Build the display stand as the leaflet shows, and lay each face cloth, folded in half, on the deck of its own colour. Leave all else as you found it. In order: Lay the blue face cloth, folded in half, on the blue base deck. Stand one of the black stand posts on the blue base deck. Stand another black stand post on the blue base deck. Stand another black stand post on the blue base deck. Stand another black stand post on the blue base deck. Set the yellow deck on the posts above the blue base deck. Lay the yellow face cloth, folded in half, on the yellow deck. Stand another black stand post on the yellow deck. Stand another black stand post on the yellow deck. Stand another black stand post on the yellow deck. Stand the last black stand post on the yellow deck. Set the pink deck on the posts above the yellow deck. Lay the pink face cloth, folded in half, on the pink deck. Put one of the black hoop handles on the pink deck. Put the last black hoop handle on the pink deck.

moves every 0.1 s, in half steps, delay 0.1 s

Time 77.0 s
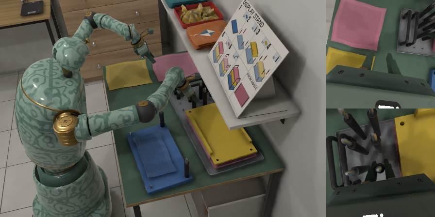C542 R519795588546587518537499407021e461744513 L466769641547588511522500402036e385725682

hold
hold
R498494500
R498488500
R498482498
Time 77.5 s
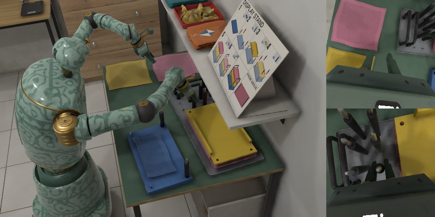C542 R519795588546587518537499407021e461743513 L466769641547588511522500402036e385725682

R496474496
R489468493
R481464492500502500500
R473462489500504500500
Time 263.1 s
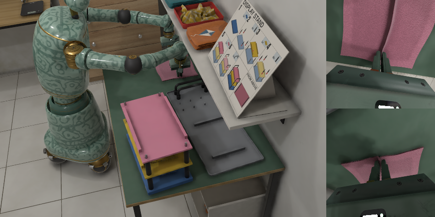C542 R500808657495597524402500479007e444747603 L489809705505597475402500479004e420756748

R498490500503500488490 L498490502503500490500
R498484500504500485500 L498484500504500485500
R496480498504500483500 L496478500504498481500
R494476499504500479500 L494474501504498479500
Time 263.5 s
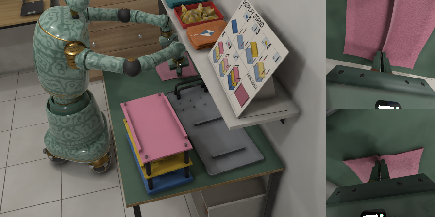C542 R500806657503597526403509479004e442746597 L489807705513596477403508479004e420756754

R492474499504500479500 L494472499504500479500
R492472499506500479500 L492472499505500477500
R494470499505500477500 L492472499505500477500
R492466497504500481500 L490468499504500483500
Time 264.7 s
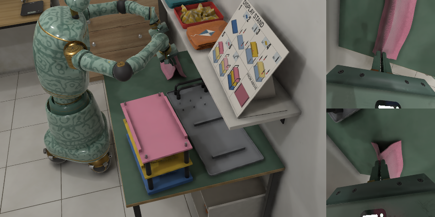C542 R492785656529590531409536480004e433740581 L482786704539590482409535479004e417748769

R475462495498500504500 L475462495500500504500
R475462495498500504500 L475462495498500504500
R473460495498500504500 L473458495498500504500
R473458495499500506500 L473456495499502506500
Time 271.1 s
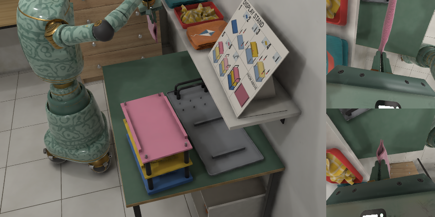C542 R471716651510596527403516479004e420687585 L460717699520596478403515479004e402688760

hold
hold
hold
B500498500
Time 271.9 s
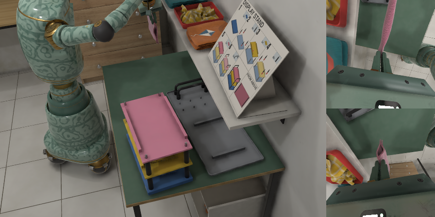C542 R471716650510596527403516479004e420687582 L460717698520596478403515479004e402688757

B497477499
B496473499
B495468500
B495464500
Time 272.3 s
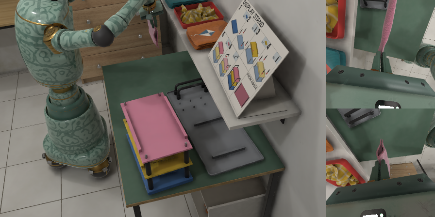C542 R472716638510596527403516479004e421687572 L461717686520596478403515479004e403688747

B495462499
B494459499
B494456499
B494453499
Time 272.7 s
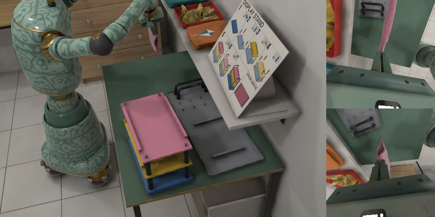C542 R473716621510596527403516480004e422687555 L463717669520596478403515479004e404688730

B493450499
B492448499
B492446499
B493445499
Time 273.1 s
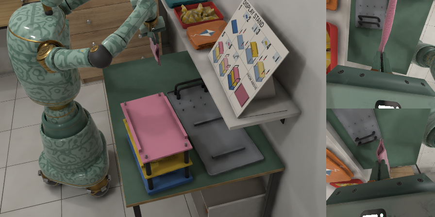C542 R474716598510596527403516480004e423687532 L464717646519596478403515479004e406688707

B493445499
B492444499
B492443500
B492443499
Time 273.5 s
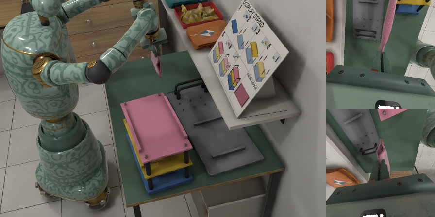C542 R476716573510596527403516480004e425687507 L466717621519596478403515480004e408688682

B492443499
B492444499
B492445499
B493446499
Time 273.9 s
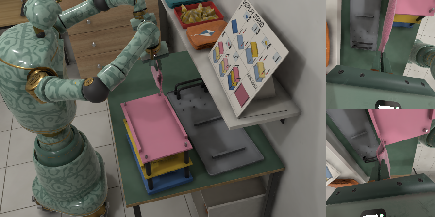C542 R478716546510596527403516480004e426687481 L468717594519596478403515480004e410688656

B493448499
B493450499
B493453499
B494455499
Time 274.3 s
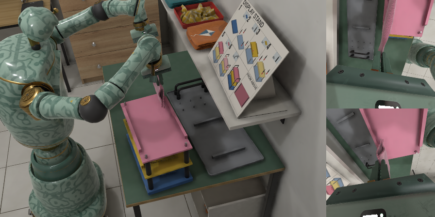C542 R479716522510596527403516481004e427687457 L469717570519596478403515480004e412688632

B494458500
B495461500
B495465499
B496468499
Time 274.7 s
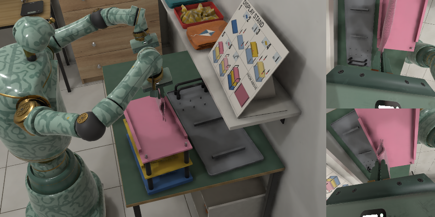C542 R480716503510596527403516481004e428687438 L470717551519596478403515480004e413688613

B496472500
B497476500
B497480499
B498484499
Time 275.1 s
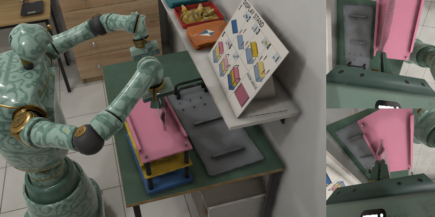C542 R481716490510596527403516481004e429687425 L471717538519596478403515480004e414688600

B498489500
B499493500
hold
hold
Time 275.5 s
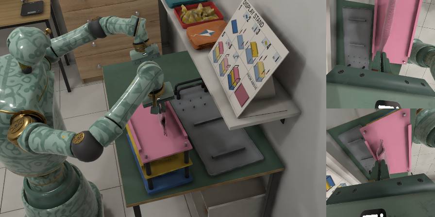C542 R481716484510596527403516481004e429687419 L472717532519596478403515481004e414688594

hold
hold
hold
hold
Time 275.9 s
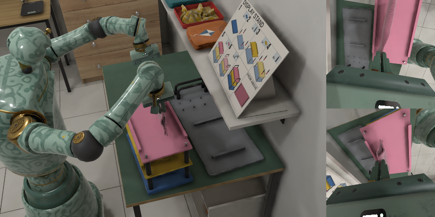C542 R481716484510596527403516481004e429687419 L472717532519596478403515481004e414688594

hold
hold
hold
hold
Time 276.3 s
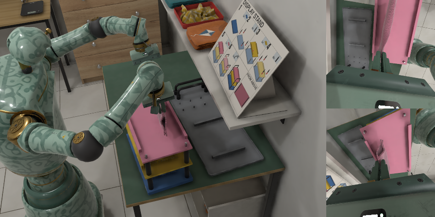C542 R481716484510596527403516481004e429687419 L472717532519596478403515481004e414688594

hold
hold
hold
hold
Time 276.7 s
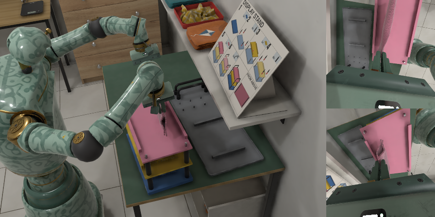C542 R481716484510596527403516481004e429687419 L472717532519596478403515481004e414688594

hold
R500500500 L500500500
R504502502500498502500 L500502500500498502500
R508504503498498504500 L502504502498498504500
R511506505498496504500 L506506503499496506500
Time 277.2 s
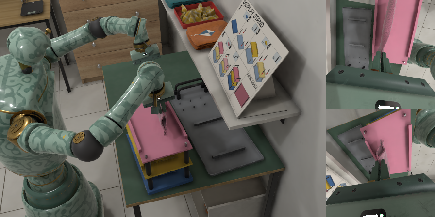C542 R481716484510596527403516481004e429687419 L472717532519596478403515480004e414688594

R515508504499496506500 L508508503499494506500
R517510504497496506500 L508508501499494506500
R517510506497494506500 L508510503499496506500
R517510506499494506500 L509510505499494506500
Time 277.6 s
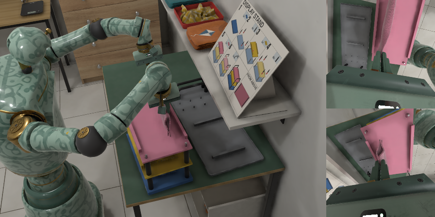C542 R485718485505596526403511477004e432687424 L474719533515596477403510476004e415689592

R519510506499494506500 L508510503499494506500
R519508506499494506500 L508510503499494506500
R517508506499494506500 L506508503499494506500
R515508504496494504500 L506508503499494506500
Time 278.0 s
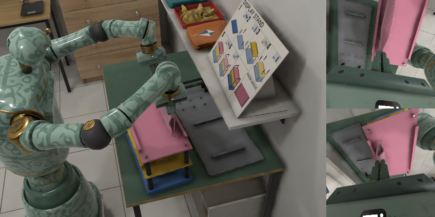C542 R490721487499597525404506473004e435687431 L476722534512597477404505472004e416690590

R513508505496496504500 L506508501499496506500
R510506503498496504500 L504506502498496504500
R508504503 L504504502
R506502503498498502500 L502502502500498502500
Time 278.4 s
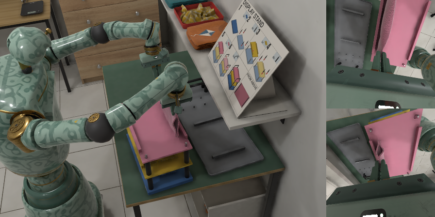C542 R492723488495597523405502470004e437687437 L478724534509597477405501469004e417691588

R502502502498498502500 L500500500500498504500
R502500500 L500500502
hold
hold
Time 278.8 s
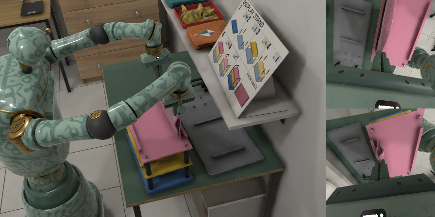C542 R494723488493597523405500468004e437687440 L478724534507597477405499468004e417691586

hold
hold
R498498500500500502500
hold
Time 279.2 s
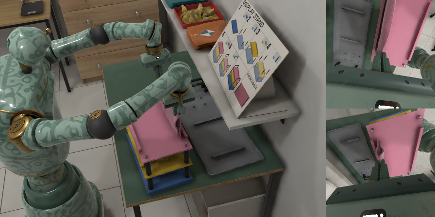C542 R494723488493597523405500468004e437687440 L478725534507597477405500468004e417691586

hold
hold
hold
hold
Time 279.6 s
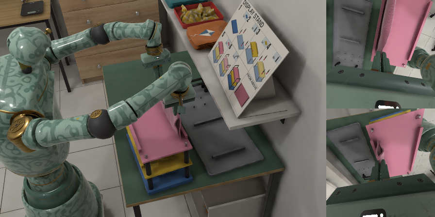C542 R494723488492597523405500468004e437687440 L478725534507597477405500468004e417691586

hold
R496502498 L496502498
R494508497500500498500 L494506499500500498500
R490514497502498496500 L492512497502500496500
R488518497503498494500 L488518497502500496500
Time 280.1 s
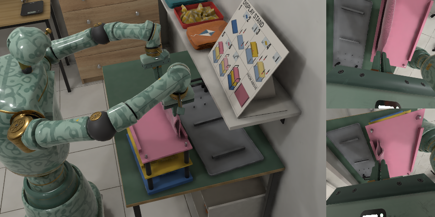C542 R494725488493597523405501468004e437687439 L478726534509597477405501468004e417692587

R485520496503500494500 L485522496501498494500
R483520496501500494500 L485522496501498494500
R483520496501500494500 L485520496501500494500
R483520494503500494500 L483518496503500494500
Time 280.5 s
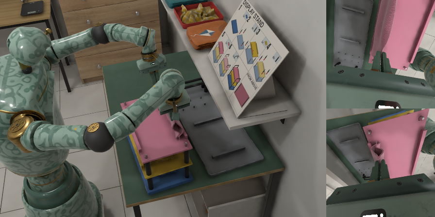C542 R491729487498597525405507468004e436691431 L475731533513597479406506468004e416695593

R483518494503500494500 L481518494503500494500
R481516494503500492500 L481518494503500492500
R481518494503500492500 L481518494503500492500
R481518494503498492500 L481518494503500492500
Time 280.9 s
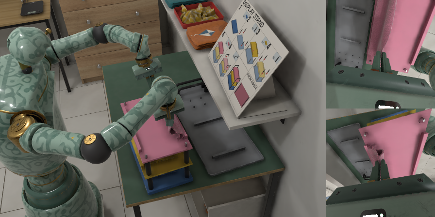C542 R487733486503596527406512469004e433695423 L472734532518596480406511468004e416697597

R481516494503498492500 L483518494503500492500
R481518494503500492500 L483518494503500492500
R481518494503500492500 L481516494503498492500
R481518494503500492500 L481516494503498492500
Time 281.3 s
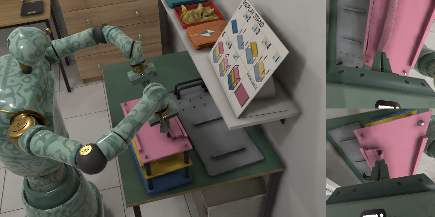C542 R483738485510595529407519469004e430699416 L467739531525595483407519468004e415699600

R481516494503500492500 L481518494503500492500
R481516494503500492500 L481518494503500492500
R481518494503500492500 L481516496503500492500
R481516494503500492500 L481516494503500492500
